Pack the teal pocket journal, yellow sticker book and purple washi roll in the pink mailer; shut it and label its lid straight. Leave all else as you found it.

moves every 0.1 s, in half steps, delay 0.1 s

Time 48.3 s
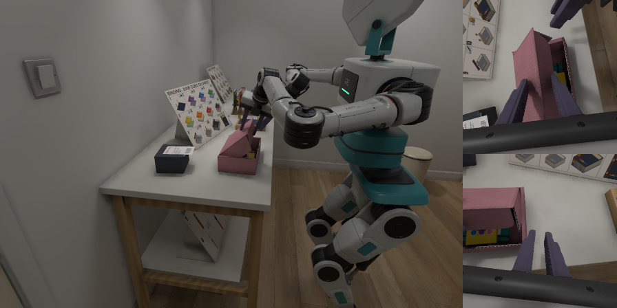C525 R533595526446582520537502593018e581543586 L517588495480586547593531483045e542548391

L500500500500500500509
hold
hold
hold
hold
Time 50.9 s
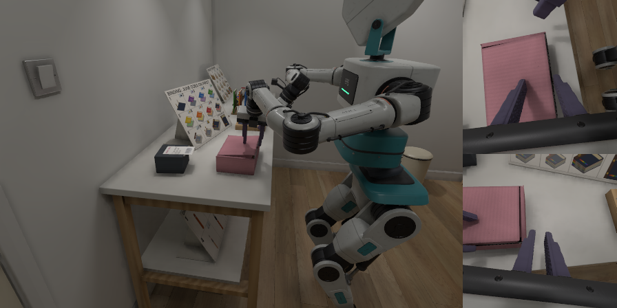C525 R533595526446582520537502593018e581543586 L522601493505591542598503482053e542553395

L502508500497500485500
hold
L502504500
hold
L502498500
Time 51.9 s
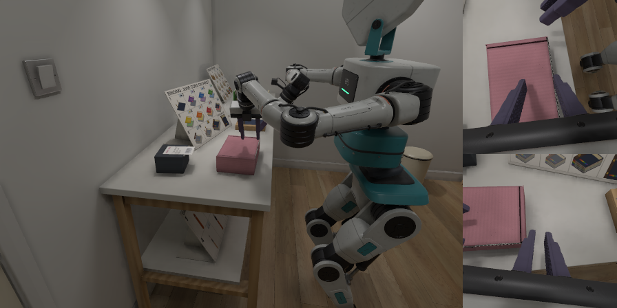C525 R533595526446582520537502593018e581543586 L517593491509590543598499482053e541549395

L374486451530502557511
L372494451529502558500
L372500451530500557500
L378512450528500556500
L390524451524498555500
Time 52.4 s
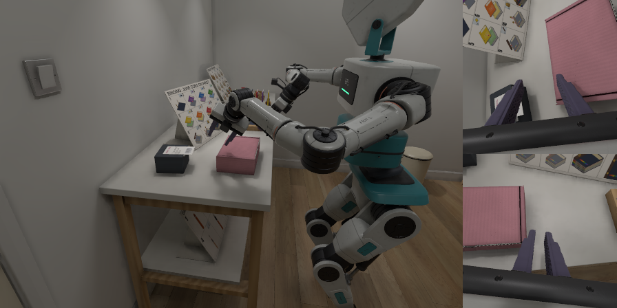C525 R533595526446582520537502593018e581543586 L483590477467568565584553487064e551557374

L418530457518496545500
L446530466512496534500
L474520481508496518500
L491506496
L498500501
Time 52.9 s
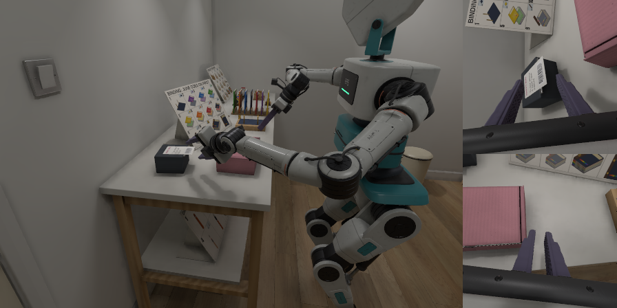C525 R533595525446582520537502593018e581543586 L464596467445542572559581498064e559568369

hold
hold
hold
L488506516500502500500
L475512529
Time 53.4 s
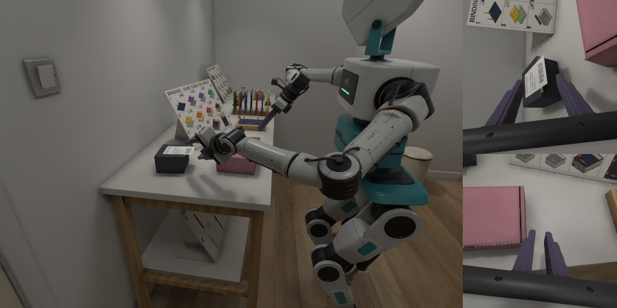C525 R533595526446582520537502593018e581543586 L464597467444541572559581499064e559568369

L474512531500502500500
L477510525
L480508522
L483508519500500500460
L491504510500500500460
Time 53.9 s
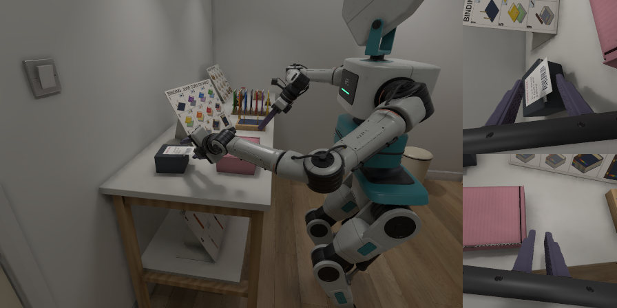C525 R533595526446582520537502593018e581543586 L457600475446541573559581498064e554570379

L499500504500500500460
L504496499
L504494499500498500460
L499494498500498502477
hold
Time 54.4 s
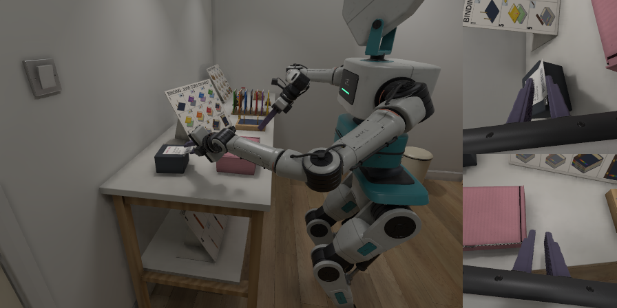C525 R533595526446582520537502593018e581542586 L458599476445542573559581498024e553570380

hold
hold
hold
hold
hold
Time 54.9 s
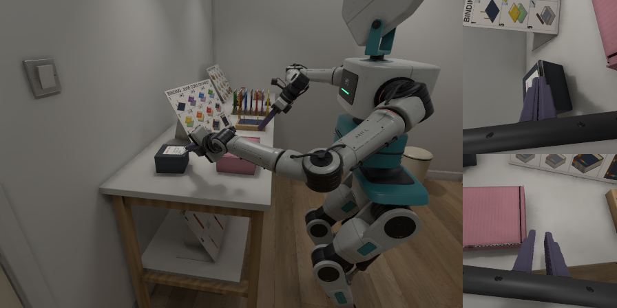C525 R533595526446582520537502593018e581543586 L457599475445541573558581498000e553570379

hold
R493494494501488494500 L504476501
R484486488503476488494 L504452501
R475480484502464484500 L502438500
R468480480505456481482 L500438498
R462478477504450483500 L504438501e490466491
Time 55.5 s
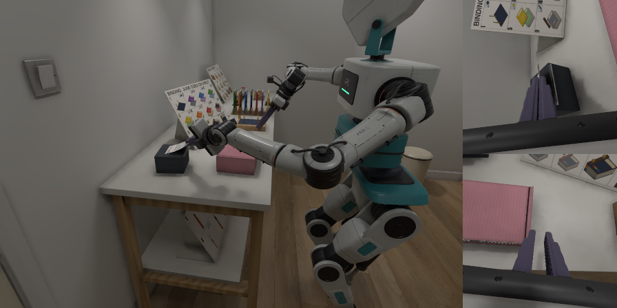C525 R530593523450585513521498598018e582540587 L458591475445541573558581498000e552566378

R463478475503446488500 L514442503
R462476478499444494500 L545462511500502500500
R462476477496444499500 L577484521500504500500
R464474477493448504500 L599498524500506500500
R468474480492454506500 L613500527501508502500
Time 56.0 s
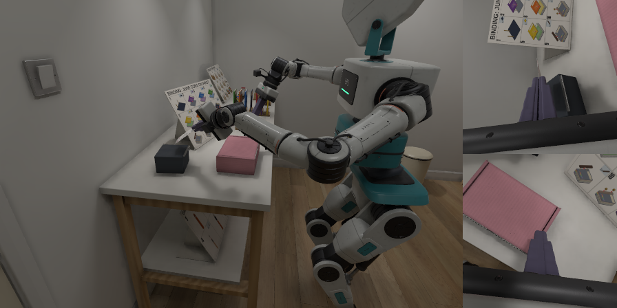C525 R520586517457590491471496596000e583537589 L467579478446541573558581497000e553561373

R475478484492464506500 L621502529501512502500
R482484488492474506500 L621504529500512500500
R491492494495486505500 L617506528500512500500
L609508526500512498500
L585506523499510496500
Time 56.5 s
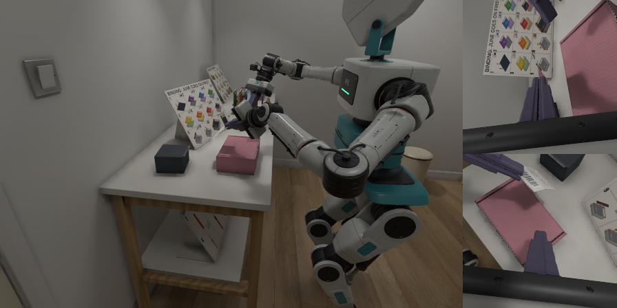C525 R514581513459587472444500583000e585539591 L499579486452540578557582492000e560565365

R500500500500500500500 L560506517499508498500
L533506510
L512502503
hold
hold
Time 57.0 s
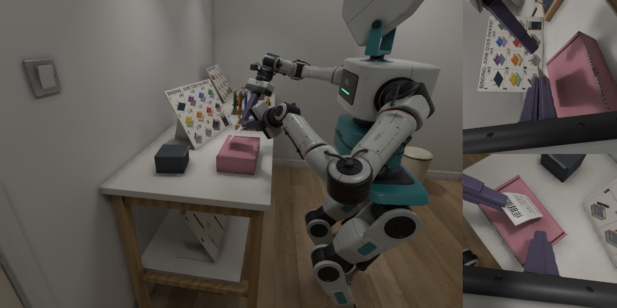C525 R514581512459587472444500583000e585539591 L513580490457541580557581489000e562568365

L498526500
R497502497 L499550498500502498500
R484514482 L505558497e516516492
R471526466 L514554495e518516492
R463532456 L515544496
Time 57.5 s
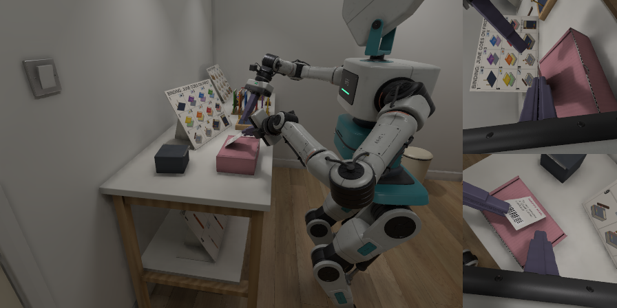C525 R512582511458587472444500583000e584539589 L514589489458542581558581489000e564570364

R459534455 L515534497
R458534453e459508455 L511528497
R460534453e462508454 L509524498
R463530458e471512460 L506514499
R471526466
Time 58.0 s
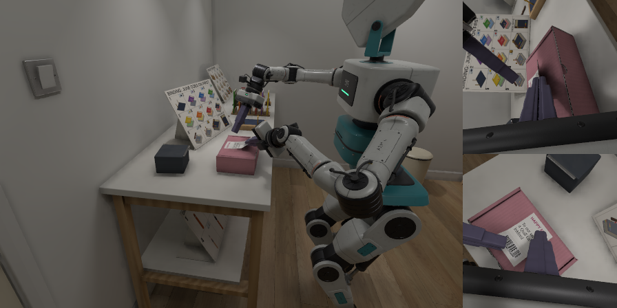C525 R502592498459587472444500583000e573542578 L517598488458541581558581489000e568575363

R484516480
hold
hold
hold
hold
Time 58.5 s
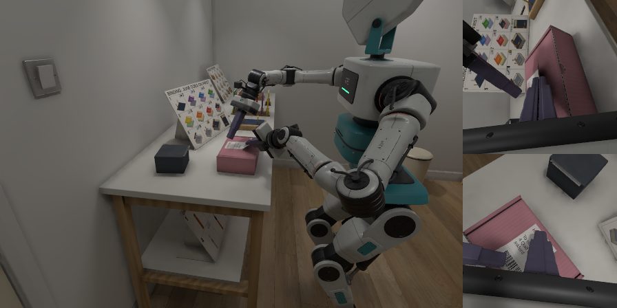C525 R498596493459587472444500583000e570544573 L517599488458542581558581489000e569575363

hold
R500518500
R500536500 L500500500500500500514
R500540500
R500536500
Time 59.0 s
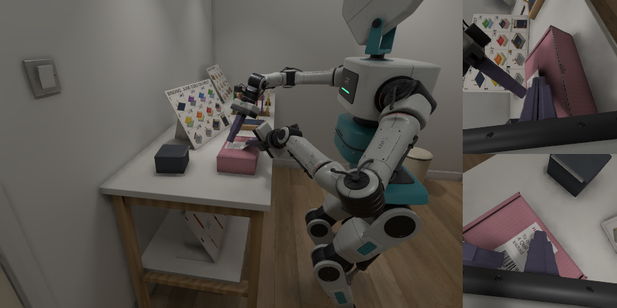C525 R498600493459587472444500583000e570546573 L517599488458542581558581489000e569575363

R500522500
L501500496
L506498483
L514494468500500500503
L515488463
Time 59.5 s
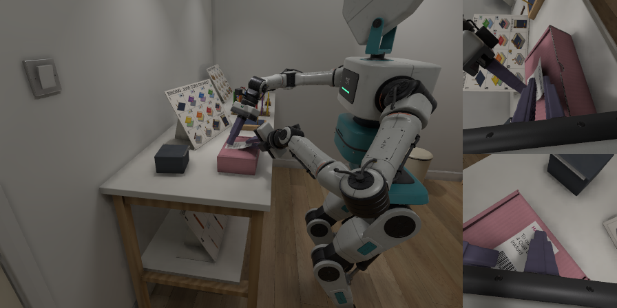C525 R498602493458586472444500583000e571547573 L519598486458542580558581489018e570574361

R502514500 L512484458500500500523
R504500499 L507480444
R513486499 L506474433500500500527
R531480493 L506466425
R546488490500502500500 L506464423500502500519
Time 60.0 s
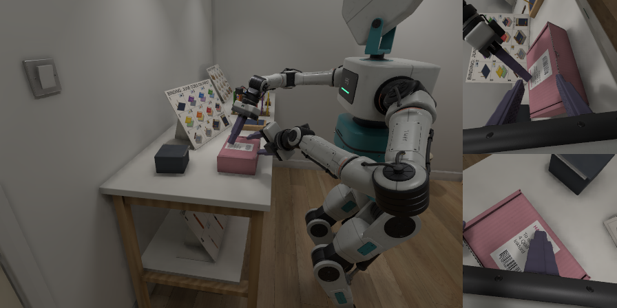C525 R500600493458587472444500583000e571547573 L522593471457542580558581489066e579563349

R539506493 L503472435
R524518495 L501480453
R511524498 L500490475500500500500
R502524499
R500518500
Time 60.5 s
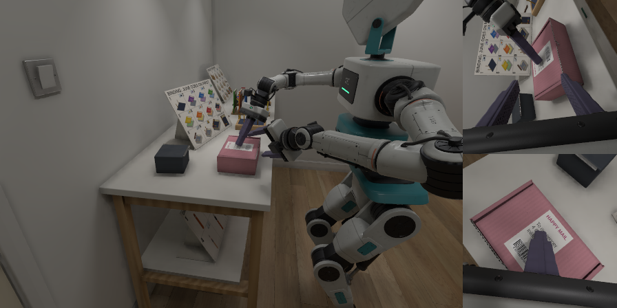C525 R507603492458586472445499583000e572548576 L523587457458542580557581488081e590547340

R500516500
R502500500 L498502500
R509484498
R529478493
R546486490e505486512
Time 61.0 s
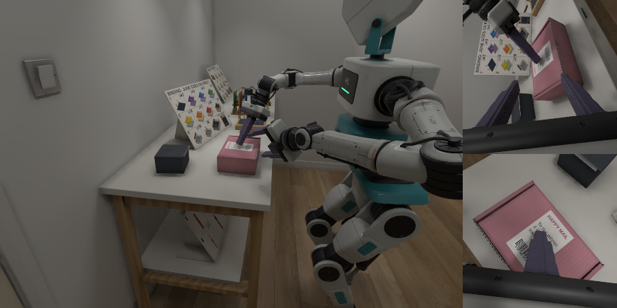C525 R509601491458587472445500583000e572547576 L523587457458542580558581488081e590547340

R541504491
R526518494
R511524497
R504526499
R500518500
